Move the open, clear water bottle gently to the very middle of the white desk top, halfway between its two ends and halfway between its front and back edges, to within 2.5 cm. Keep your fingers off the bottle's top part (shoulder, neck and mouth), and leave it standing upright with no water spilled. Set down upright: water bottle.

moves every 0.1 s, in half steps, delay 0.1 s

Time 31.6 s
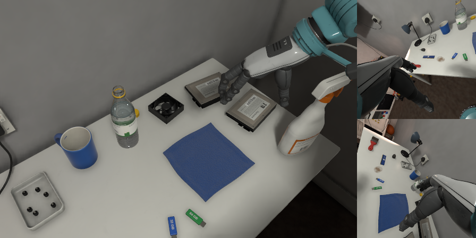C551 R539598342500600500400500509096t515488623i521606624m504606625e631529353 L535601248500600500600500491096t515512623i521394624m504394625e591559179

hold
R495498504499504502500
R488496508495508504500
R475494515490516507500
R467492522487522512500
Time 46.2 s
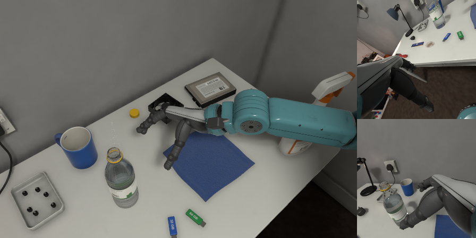C551 R489628334437565457444500583096t515490624i521604625m504604625e605600323 L535646248500600500600500491096t515512623i521394624m504394625e590604178

R500500500
hold
hold
hold
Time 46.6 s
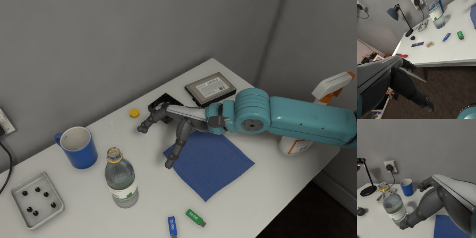C551 R489628335437565457444500583096t515490624i521604625m504604625e606600324 L535646248500600500600500491096t515512623i521394624m504394625e590604178

hold
hold
hold
hold
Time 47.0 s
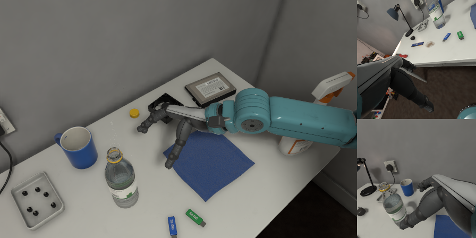C551 R489628335437565457444500583096t515490624i521604625m504604625e606600324 L535646248500600500600500491096t515512623i521394624m504394625e590604178

done
